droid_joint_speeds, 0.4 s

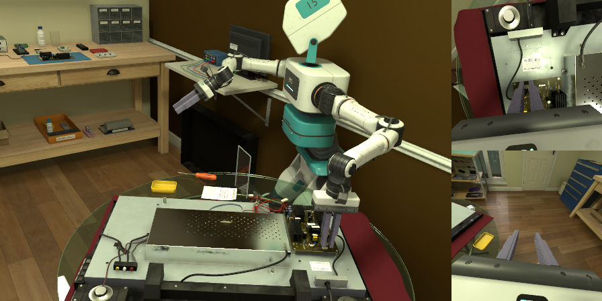R joints 91 25 -89 102 -141 73 76, 637 -37 268, 81 12 -58, 14 -99 -1, 44. L joints 92 110 -97 76 -91 82 49, 208 740 112, 3 6 -100, 99 -12 2, 13. Torso joints 297. Base. Camera 719 1734 888, -16 -90 -42, -99 14 6

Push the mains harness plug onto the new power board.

[0.00, 0.00, 0.00, 0.00, 0.00, 0.00, 0.00, 0.66, 0.00, -0.11, 0.00, -0.25, 0.14, 0.13, -0.15, 0.97, 0.000, 0.000, 0.000, 0.000]
